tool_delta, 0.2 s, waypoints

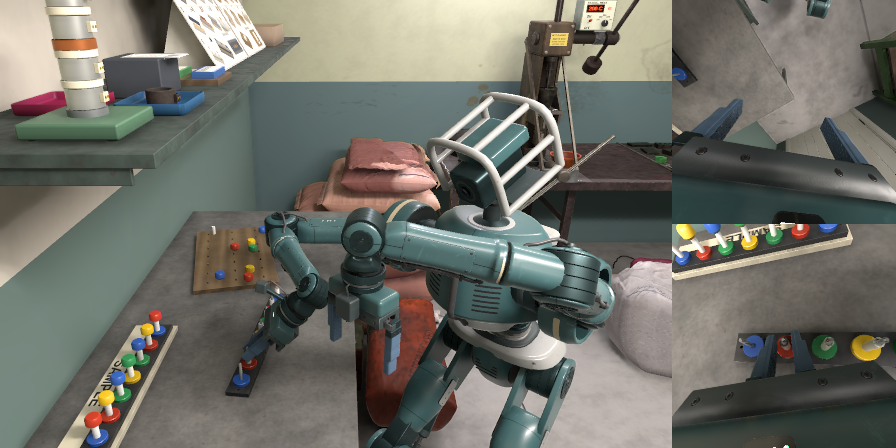R -194 704 927, -71 70 -5, -7 -1 100, 21. L 40 520 691, 0 100 0, 70 0 -72, 110. Base. Camera 752, 0 40 92, 100 0 0

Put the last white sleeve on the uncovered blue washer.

R515502486500500500505 L500500500 B500500500
